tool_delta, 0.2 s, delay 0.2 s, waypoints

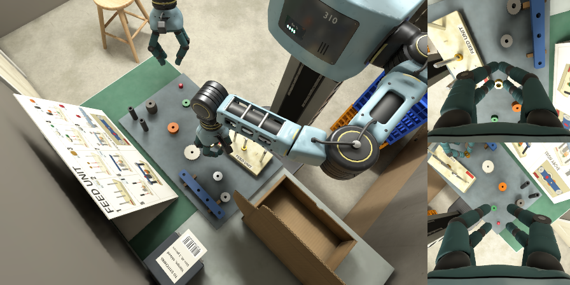R -113 601 518, 1 93 -38, -100 0 -2, 25, tips 19 -20 131, 19 21 131, -19 21 131, -19 -21 131. L 10 741 302, 6 99 -12, -87 0 -48, 0, tips 19 6 131, 19 -7 131, -19 -15 131, -19 15 131. Base. Camera 847, 1 92 40, 100 -1 0

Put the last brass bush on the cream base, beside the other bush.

R500500501500498499500i500501500m500500500r500500500 L496479484489500579501t500497499i500503498m500506498r500495498 B500500500
